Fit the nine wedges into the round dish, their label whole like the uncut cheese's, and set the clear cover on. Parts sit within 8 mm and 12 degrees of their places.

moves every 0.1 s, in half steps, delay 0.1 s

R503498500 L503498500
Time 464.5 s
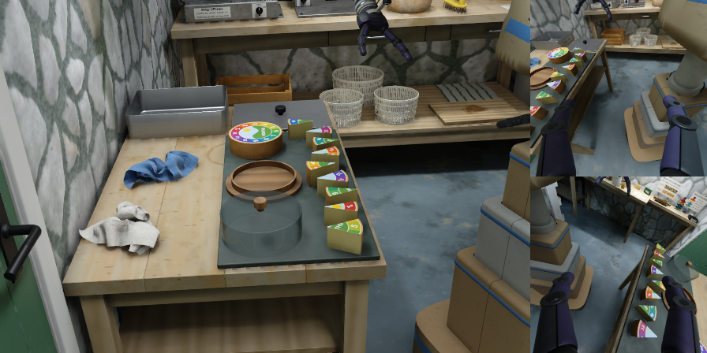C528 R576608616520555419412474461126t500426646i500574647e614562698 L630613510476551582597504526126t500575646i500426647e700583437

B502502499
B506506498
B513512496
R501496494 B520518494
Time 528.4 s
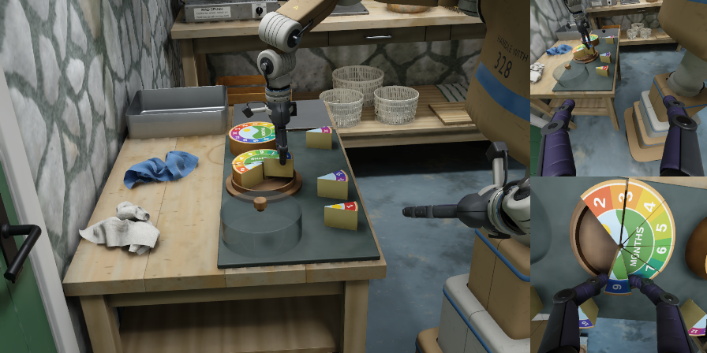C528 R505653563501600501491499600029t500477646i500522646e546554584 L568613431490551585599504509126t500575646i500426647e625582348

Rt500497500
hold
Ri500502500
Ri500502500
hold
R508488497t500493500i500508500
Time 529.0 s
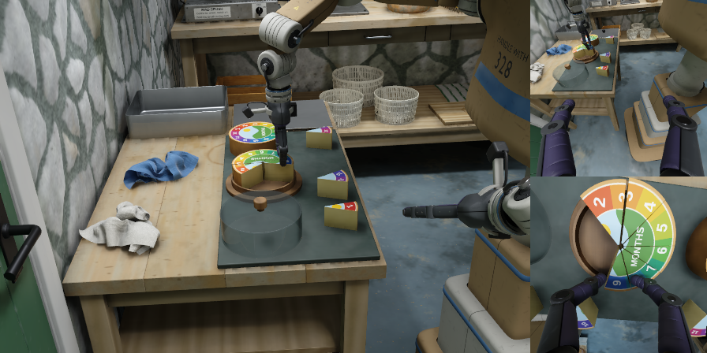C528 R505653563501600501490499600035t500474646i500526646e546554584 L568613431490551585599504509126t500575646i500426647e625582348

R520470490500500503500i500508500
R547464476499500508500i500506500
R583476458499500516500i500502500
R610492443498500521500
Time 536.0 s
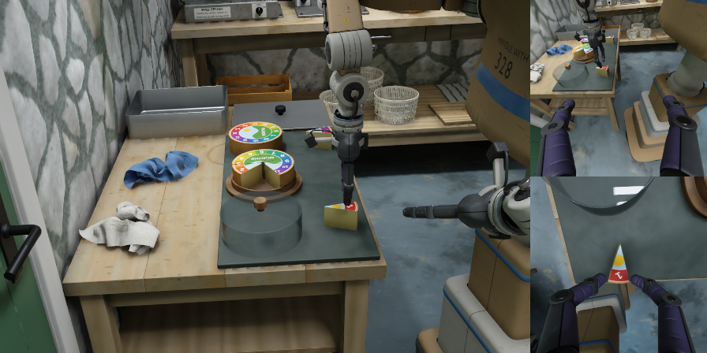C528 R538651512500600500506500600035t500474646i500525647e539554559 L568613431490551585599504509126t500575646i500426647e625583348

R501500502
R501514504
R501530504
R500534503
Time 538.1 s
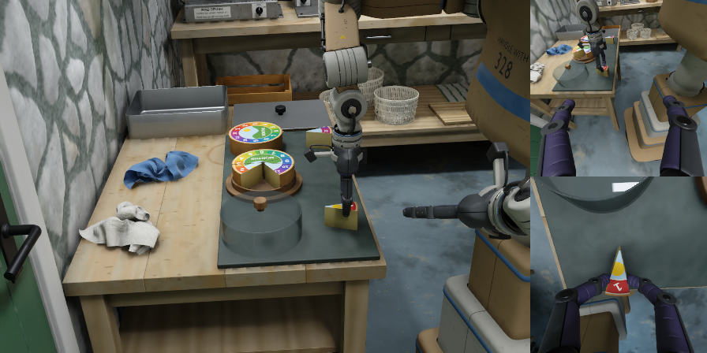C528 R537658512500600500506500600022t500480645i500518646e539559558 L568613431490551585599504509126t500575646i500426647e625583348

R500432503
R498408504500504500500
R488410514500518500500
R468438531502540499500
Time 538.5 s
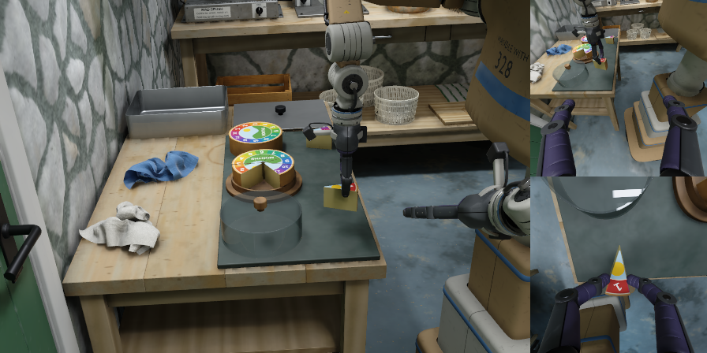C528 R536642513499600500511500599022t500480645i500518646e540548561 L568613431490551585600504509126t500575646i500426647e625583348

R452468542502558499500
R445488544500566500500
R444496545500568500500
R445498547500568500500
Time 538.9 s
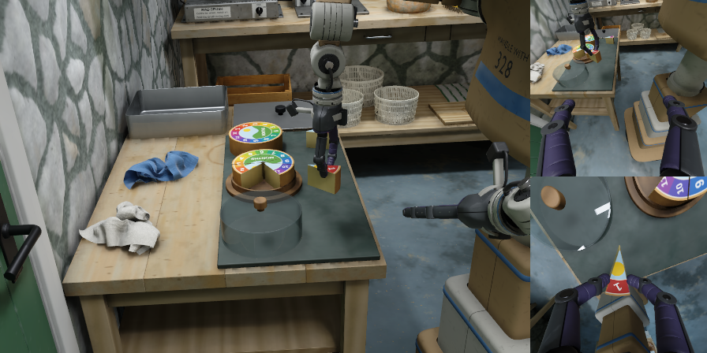C528 R527639520500600500547500588022t500480645i500518646e541547566 L568613431490551585599504509126t500575646i500426647e625583348

R445498547500566500500e504496512
R445498547501566502500e502492503
R445496544501566502500e501498502
R445498544501566502500e500506503
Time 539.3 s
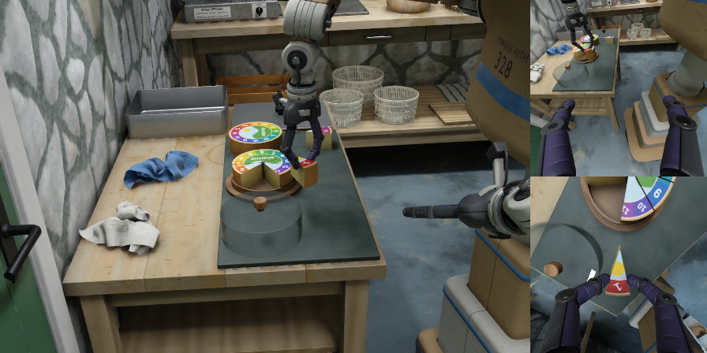C528 R513639531501600500586499551022t500480645i500518646e542547570 L568613431490551585599504509126t500575646i500426647e625583348

R445498544500566500500
R444498545501566502500
R447498546501566502500
R448496545501566502500
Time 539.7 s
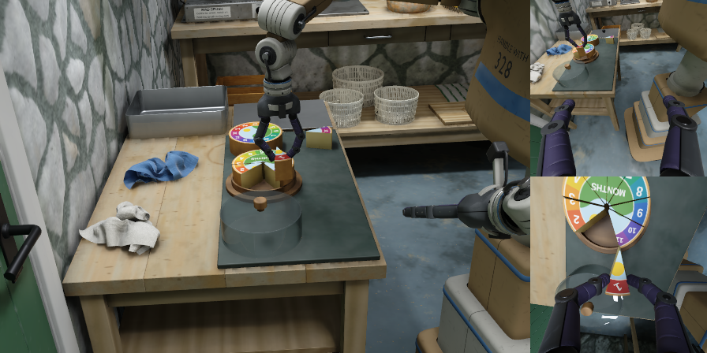C528 R503639538501600500599499513022t500480645i500518646e542548570 L568613431490551585599504509126t500575646i500426647e625583348

R445496544501566502500
R445496544501566502500
R454504538501558502500
R467512529501544502500
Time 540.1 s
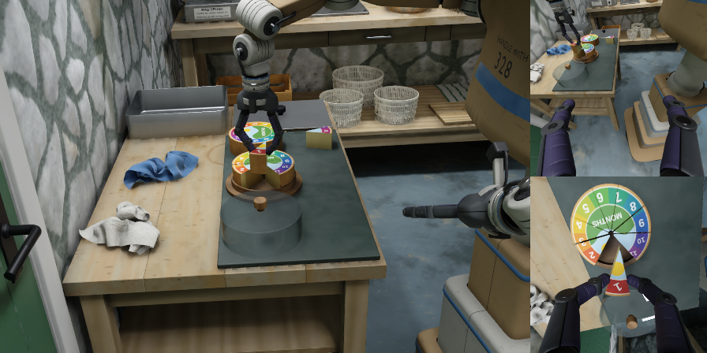C528 R490639548501600500593499462022t500480645i500518646e540553562 L568613431490551585599504509126t500575646i500426647e625583348

R483514517501526502500
R494506509
R501498504
hold
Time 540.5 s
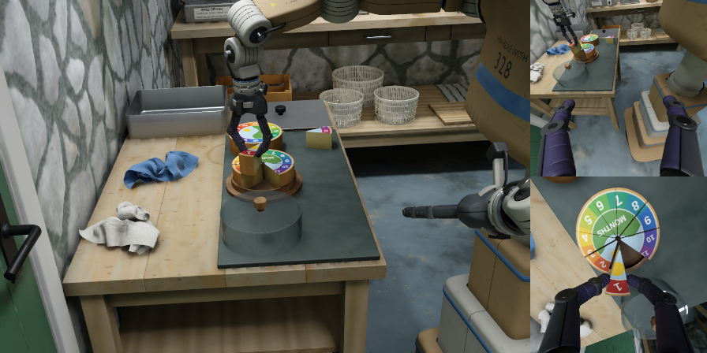C528 R487641550501600500588500452022t500480645i500518646e539557557 L568613431490551585599504509126t500575646i500426647e625583348

hold
R507504500500498503500
R508514501
R508530504
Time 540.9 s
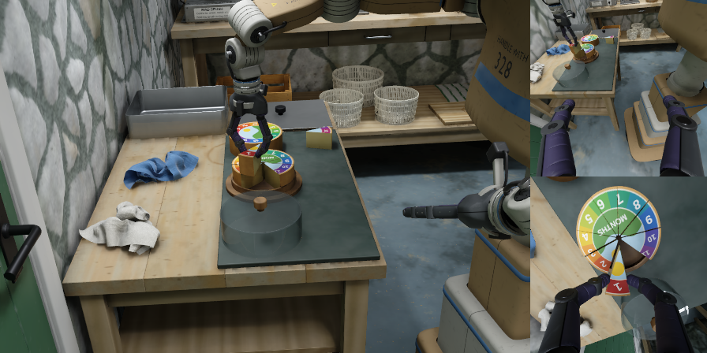C528 R487643550499600500588501453022t500480645i500518646e539557559 L568613431490551585599504509126t500575646i500426647e625583348

R507540503498500501500
R506536505
R507526513t500506498i500490497
R507518513t500502499i500497499
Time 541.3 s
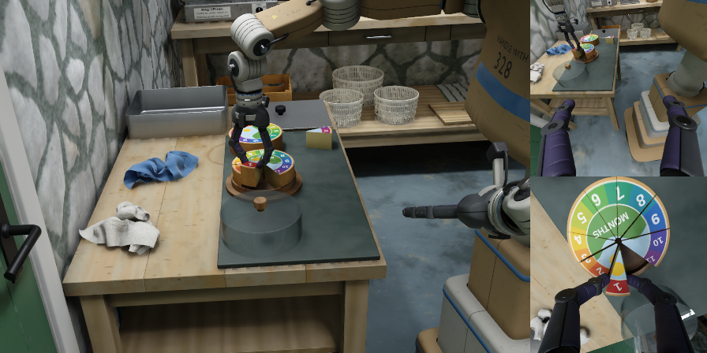C528 R487650551499600500588501453022t500480645i500518646e539562559 L568613431490551585599504509126t500575646i500426647e625583348

R506514508t500499500i500501500
R504506502t500497500i500503500
Rt500497500i500503500
R506498501
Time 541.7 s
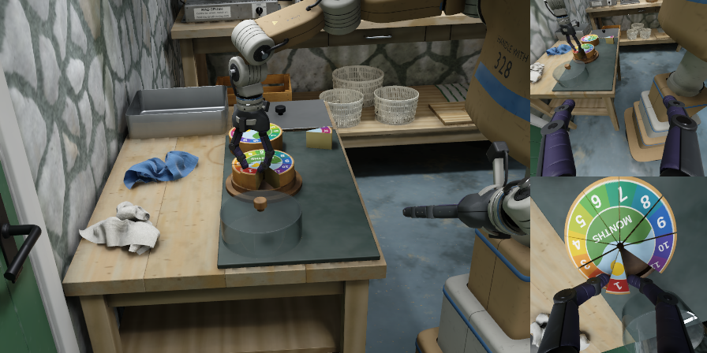C528 R487653552499600500588501453027t500477645i500521646e539563559 L568613431490551585599504509126t500575646i500426647e625583348

Rt500498500
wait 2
Rt500499500
hold
R508496501
R510496500
Ri500501500
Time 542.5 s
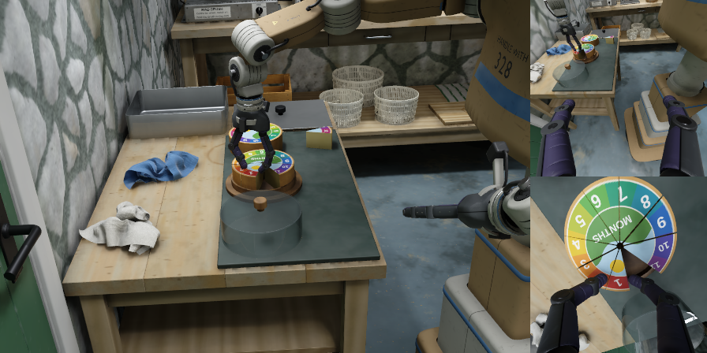C528 R488653552499600500588501453031t500475645i500522647e539563560 L568613431490551585599504509126t500575646i500426647e625583348

Rt500500501i500502500
hold
hold
R514480512498506501500t500494500i500505500
R527464530494514502500t500493500
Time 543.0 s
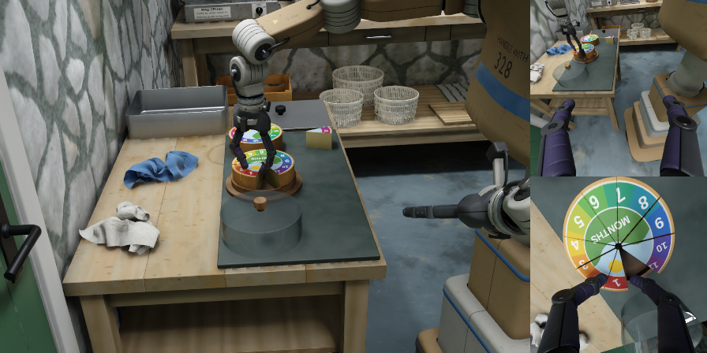C528 R488652552499600500588501452033t500475646i500524647e540562563 L568613431490551585599504509126t500575646i500426647e625583348

R551468564487526507500t500496500
R575486594484540512500
R587494610482550516500t500501500
R590496612481552518500
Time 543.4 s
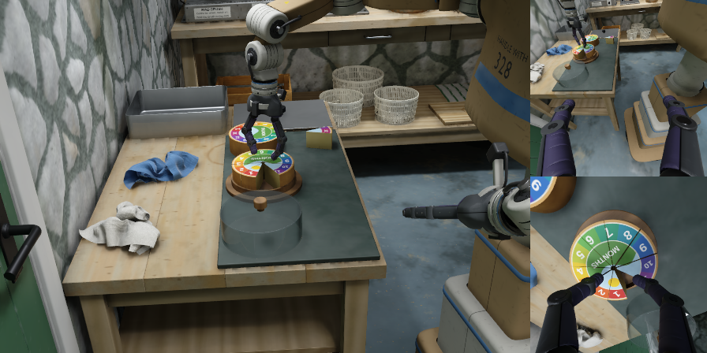C528 R499648566491599492575501434042t500470646i500529647e554560597 L568613431490551585600504509126t500575646i500426647e625583348

R590498608482550520500
R590498608485550520500
R590498608487552519500
R592500611488552521500
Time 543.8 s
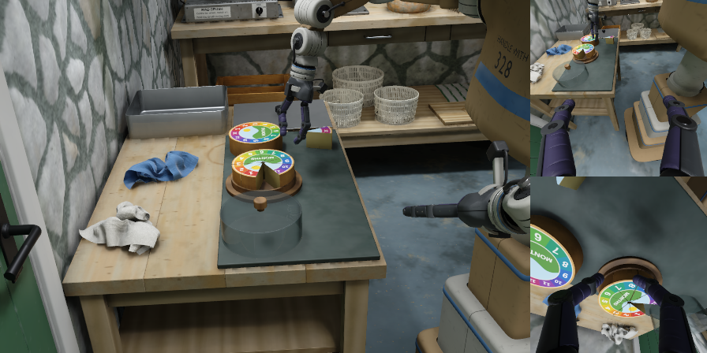C528 R513648586476596487551501414042t500470646i500529647e576561616 L568613432490551585599504509126t500575646i500426647e625583348

R587504605492548523500
R580508595494546522500
R564512575496536518500
R542512548499524513500
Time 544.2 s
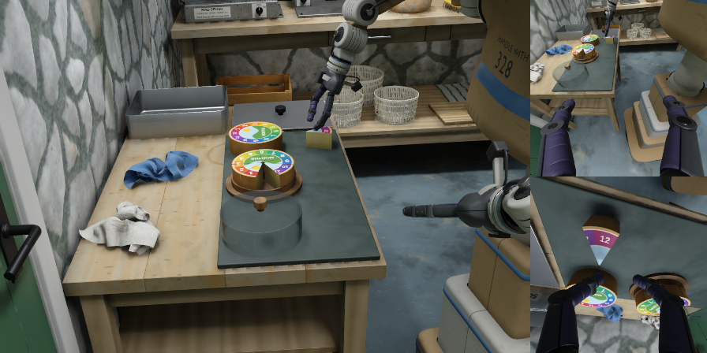C528 R532649610456590494514500401042t500470646i500529647e610556625 L568613432490551585599504509126t500575646i500426647e625583348

R522506524500512507500
R509500509
hold
hold
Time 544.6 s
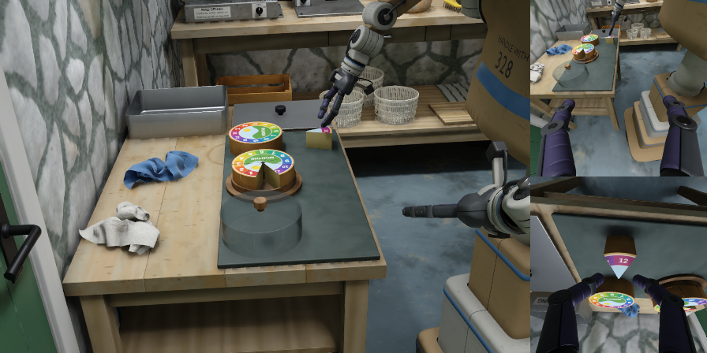C528 R535651615452588497506500400042t500470646i500529647e613555625 L568613432490551585599504509126t500575646i500426647e625583348

hold
hold
R500498497
R497498495
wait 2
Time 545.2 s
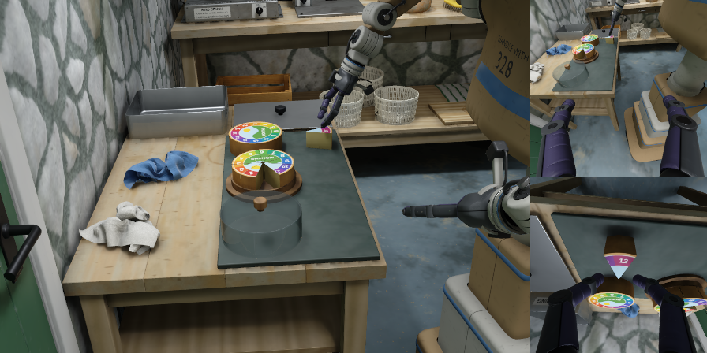C528 R535651614452588497506500400042t500470646i500529647e613556625 L568613432490551585599504509126t500575646i500426647e625583348

hold
R504512499500502500500
R504528499
R503534498
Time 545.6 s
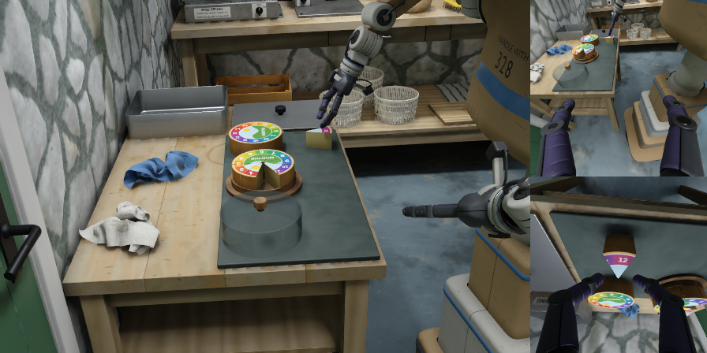C528 R535652614452588497506500400042t500470646i500529647e612556625 L568613432490551585599504509126t500575646i500426647e625583348

R503530498t500505500i500495500
R504518499
R503508498t500505500i500495500
Ri500498500
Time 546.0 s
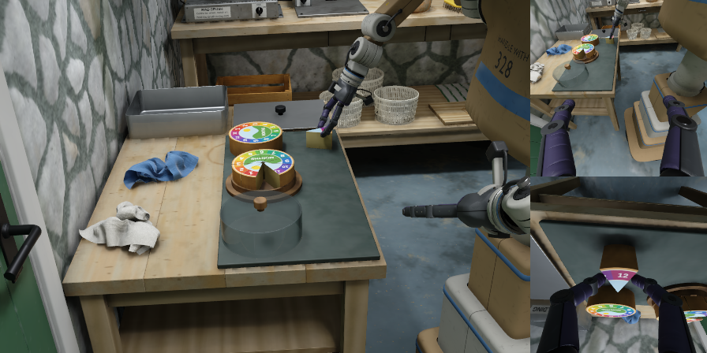C528 R535658614452588497505500400034t500474646i500525647e608557625 L568613432490551585599504509126t500575646i500426647e625583348

Rt500504499i500495499
Rt500505499i500493498
Rt500503499i500494498
R502494499t500504499i500493498
R502472499
